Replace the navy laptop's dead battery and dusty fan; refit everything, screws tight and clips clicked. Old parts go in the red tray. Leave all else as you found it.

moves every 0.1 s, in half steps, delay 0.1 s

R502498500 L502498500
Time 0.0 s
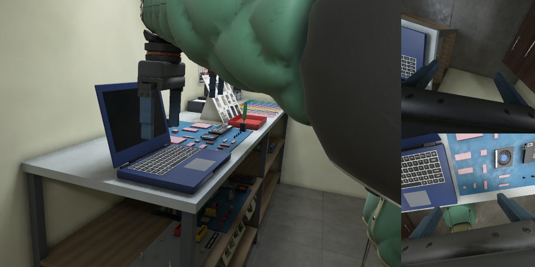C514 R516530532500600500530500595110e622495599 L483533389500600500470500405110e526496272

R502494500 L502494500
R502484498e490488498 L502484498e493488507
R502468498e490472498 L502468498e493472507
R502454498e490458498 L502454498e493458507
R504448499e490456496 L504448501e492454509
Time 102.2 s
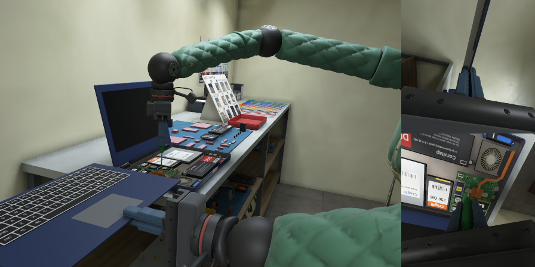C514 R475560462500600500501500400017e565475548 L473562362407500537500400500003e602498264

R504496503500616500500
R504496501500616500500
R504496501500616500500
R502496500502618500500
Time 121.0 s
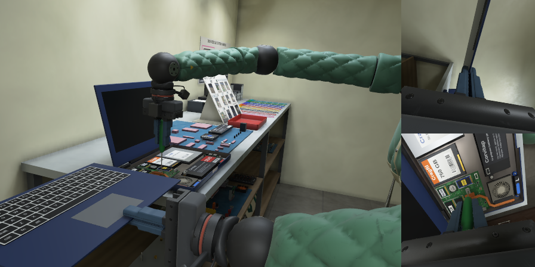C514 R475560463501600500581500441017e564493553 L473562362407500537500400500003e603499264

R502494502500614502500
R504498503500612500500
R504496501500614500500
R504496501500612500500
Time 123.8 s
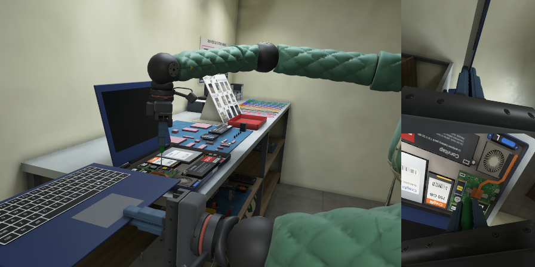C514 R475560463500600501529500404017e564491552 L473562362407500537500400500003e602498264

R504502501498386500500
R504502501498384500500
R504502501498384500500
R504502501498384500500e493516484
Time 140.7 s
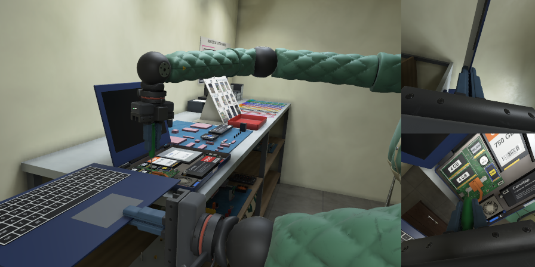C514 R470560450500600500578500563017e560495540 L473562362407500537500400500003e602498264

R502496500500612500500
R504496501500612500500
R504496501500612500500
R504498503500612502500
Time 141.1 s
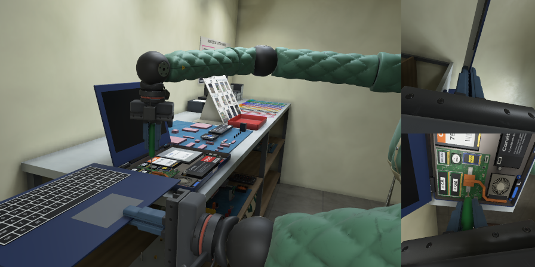C514 R470560450501600500599499486017e560494539 L473562362407500537500400500003e602498264

R502498500500612502500e494498479
R502496500500612500500
R502494500500612500500
R504496503500612500500
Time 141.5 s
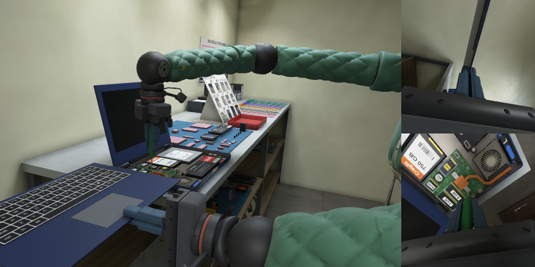C514 R469560450500600500559500419017e560492539 L473562362407500537500400500003e602498264

R504496503500612500500
R504496503500614500500
R502496500500614500500
R502496500500614500500
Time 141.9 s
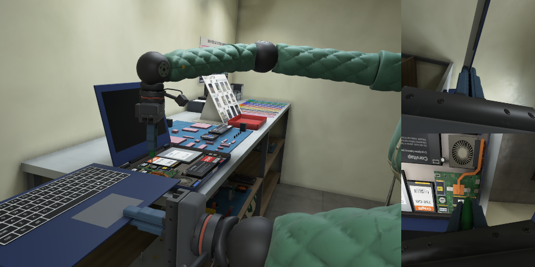C514 R470560450500600500483500401017e560490539 L473562362407500537500400500003e602498264

R504496501500610500500
R504496501500614500500e496490477
R504496501500614500500
R504496501500612500500e497472471
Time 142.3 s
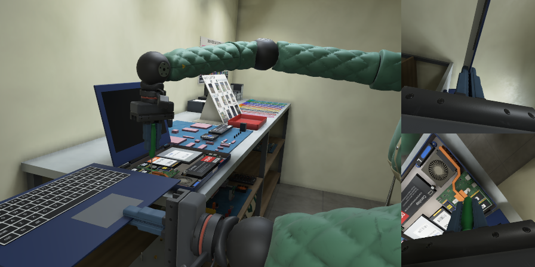C514 R470560450500600500416500445017e560487539 L473562362407500537500400500003e602498264

R504496501500614500500e499448461
R502494500500616500500e501422445
R502496502500590500500e501438447
R504502503500548500500
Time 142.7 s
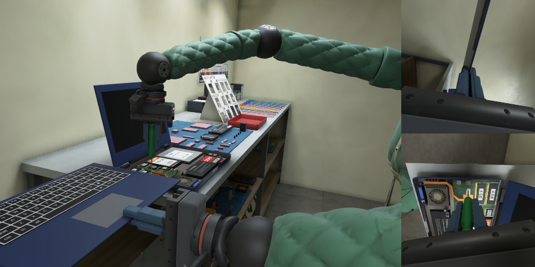C514 R470560450500600500403500523017e561474534 L473562362407500537500400500003e602498264

R504506503500488500500
R502504502500432500500
R502502502500396500500e487560502
R502502502498380500500
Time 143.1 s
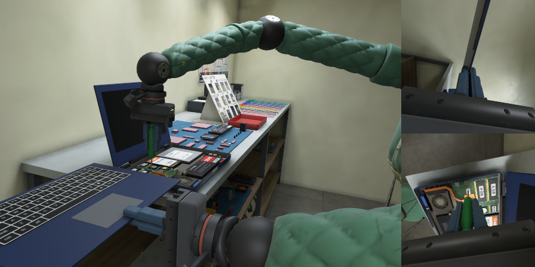C514 R470561450500600500403500524017e561471532 L473562362407500537500400500003e602498264

R504504501498380500500e487600516
R504502501500382500500e488604512
R504504503500384502500
R504502503498386500500
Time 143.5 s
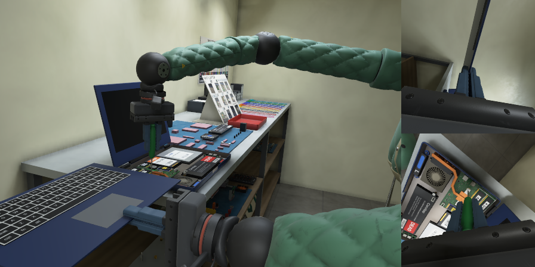C514 R470561450500600501417500444017e560485537 L473562362407500537500400500003e602498264

R504502501498386500500
R502502500500386500500
R502502500500386500500
R504504501500386500500
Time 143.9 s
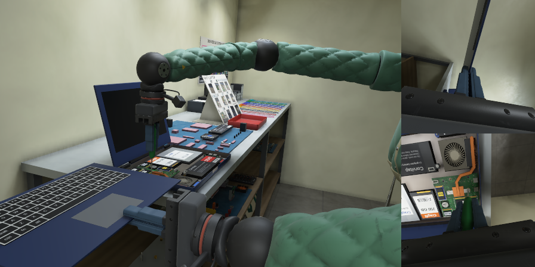C514 R469561450500600500483500401017e560489539 L473562362407500537500400500003e602498264

R504504503498384500500
R504504503498386500500
R504504503500386500500
R504504501500388500500
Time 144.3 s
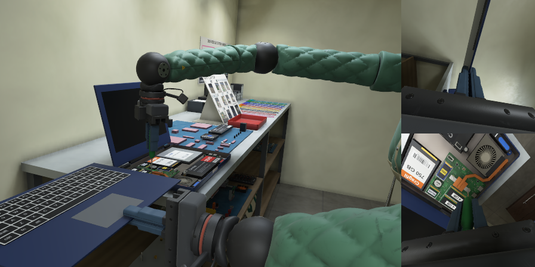C514 R469561450500600500560499420017e560492539 L473562362407500537500400500003e602498264

R504504501500386500500
R504504501500386500500
R504504503500384500500
R504504503500388500500
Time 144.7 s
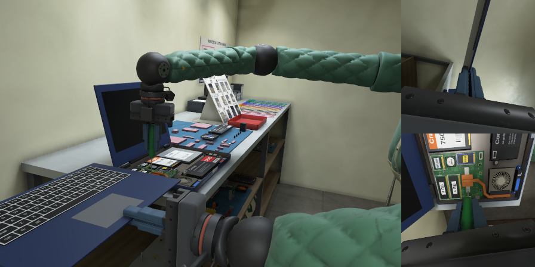C514 R470560450500600500599500488017e560494539 L473562362407500537500400500003e602498264

R504504503500384500500
R504504503500386500500
R504504503500386500500
R504504503500386500500
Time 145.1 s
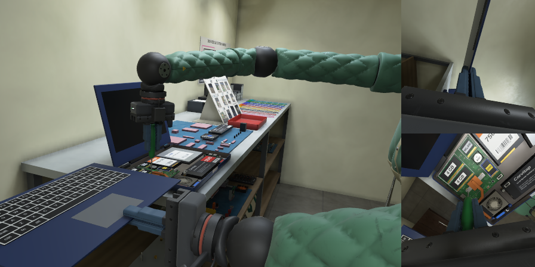C514 R470560450500600500577500563017e560495540 L473562362407500537500400500003e602498264

R502504502500384500500
R502504502500386498500
R502504502500384500500
R504504501500386500500
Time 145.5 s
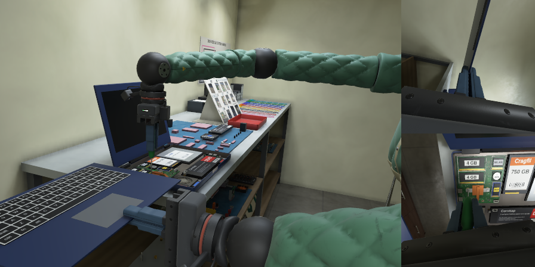C514 R469560450500600500507500600017e560497540 L473562362407500537500400500003e602498264

R504504503500396502500
R504504503500438500500
R504504503500474500500
hold
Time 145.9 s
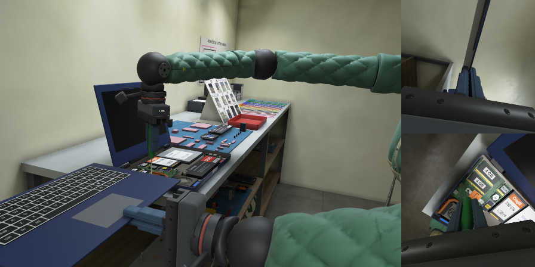C514 R470560450500600500444500583017e560497540 L473562362407500537500400500003e602498264

hold
R504498503
R504494503500506500500
R504492503500544500500
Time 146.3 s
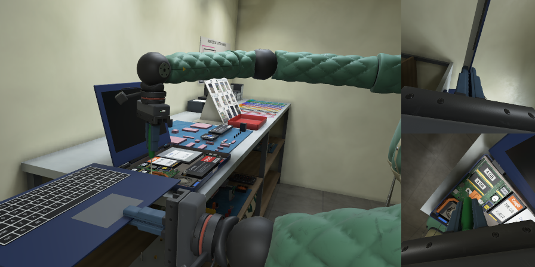C514 R470560450500600500443500582017e560497540 L473562362407500537500400500003e602498264

R504492501500586500500
R504494501500610500500e496494479
R504496501500612500500 Le487508504
R502496500500614500500e497500481
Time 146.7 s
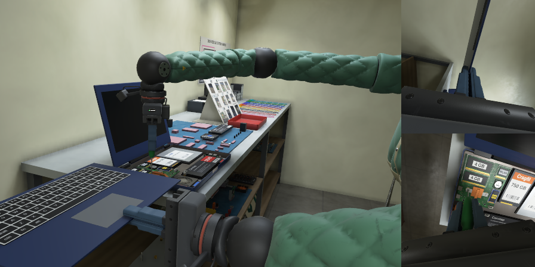C514 R470560450500600500499500600017e560496540 L473562362407500537500400500003e603499264

R502494500500612500500
R504500503500612500500
R502494500500612502500
R504496501500612502500
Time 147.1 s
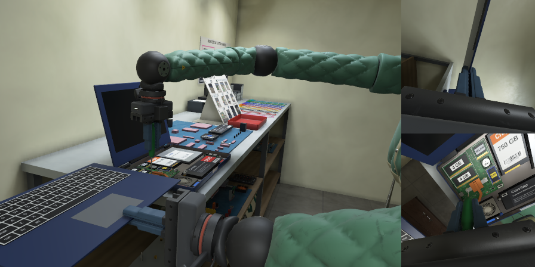C514 R470560450500600500571500570017e560494539 L473562362407500537500400500003e603499264

R504496501500614500500
R502496502500612500500
R502496500500612500500
R502496500500612500500
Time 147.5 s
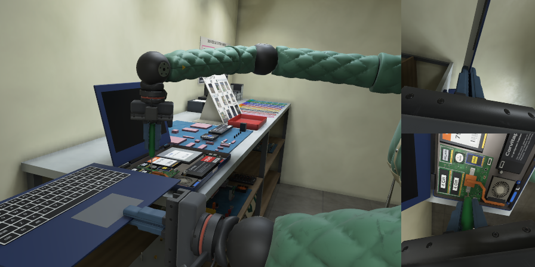C514 R469560450500600500600500497017e560493539 L473562362407500537500400500003e603499264

R504496501500612500500
R504496503500610502500
R504496503500612502500
R502496500500614500500
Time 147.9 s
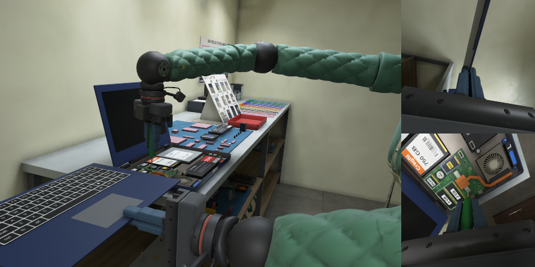C514 R470560450500600500574500433017e560491539 L473562362407500537500400500003e603499264

R502496500500612500500
R502496500500612500500
R504498503500612500500
R504496503500614500500
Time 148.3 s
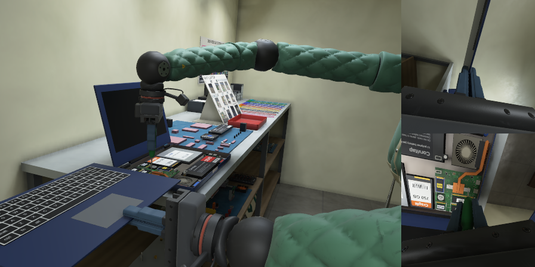C514 R469560450500600500493500400017e560489539 L473562362407500537500400500003e603499264

R504496501500614500500
R504496501500612500500
R504498501500612500500e496480475
R502496500500610500500
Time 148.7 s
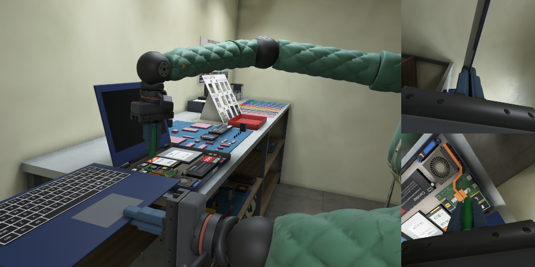C514 R470560450500600500429500430017e560487538 L473562362407500537500400500003e603499264

R502494500500614500500
R504498501500614500500e498472467
R504496503500618500500e500444455
R504496503500592500500
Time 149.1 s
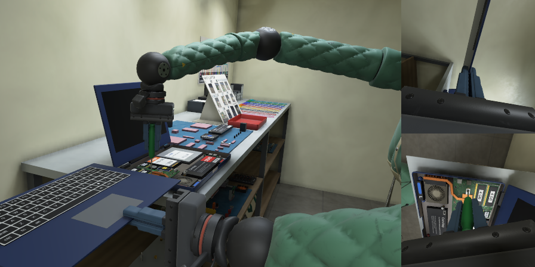C514 R469560450500600500401500512017e561479536 L473562362407500537500400500003e602498264

R504502503500548500500
R504506503500488500500
R502502502500430500500
R502502500500396500500e489564502
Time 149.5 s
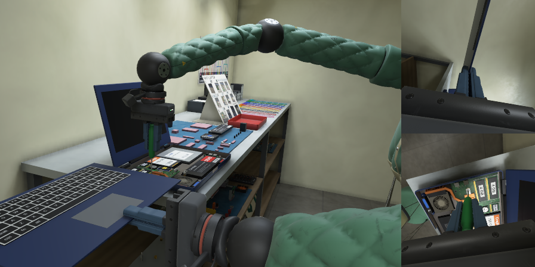C514 R470560450500600500405500532017e561472533 L473562362407500537500400500003e602498264

R502502500500384500500e488596512
R504502503500388500500
R504502503498386500500
R504502503498384500500
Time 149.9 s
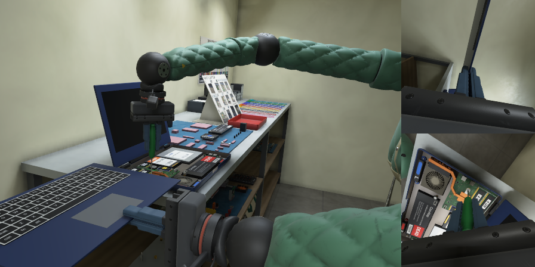C514 R469560450500600500411500454017e560484537 L473562362407500537500400500003e602498264

R504502501500384500500
R502502500500384500500
R502502500500388500500
R504502501500386500500
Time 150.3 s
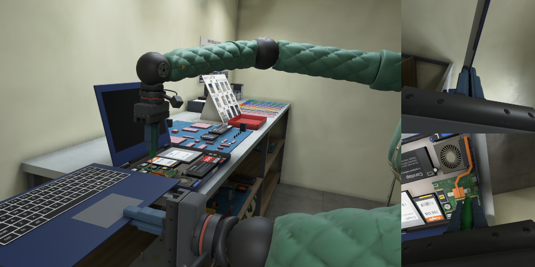C514 R469560450501600500472500404017e560487538 L473562362407500537500400500003e602498264

R504502501500386500500
R504504503498386500500
R504504503498386500500
R504504503500384500500
